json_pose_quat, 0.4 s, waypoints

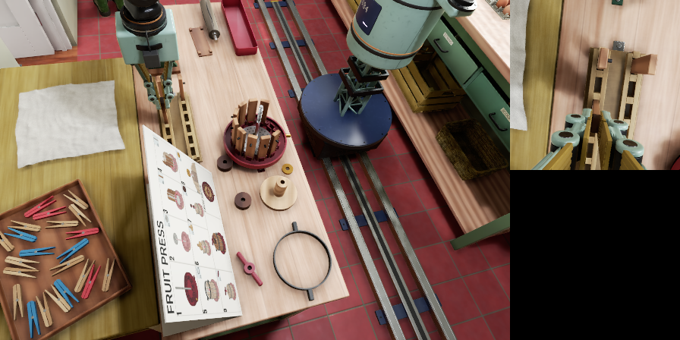R 914 318 119, 0 0 -100, -100 1 0, 9. Camera 889 944 816, -21 -45 -87, -96 25 11
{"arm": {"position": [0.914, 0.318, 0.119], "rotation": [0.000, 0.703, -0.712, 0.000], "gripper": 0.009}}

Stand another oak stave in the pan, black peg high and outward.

{"arm": {"position": [0.903, 0.321, 0.175], "rotation": [-0.001, 0.713, -0.701, 0.000], "gripper": 0.000}}
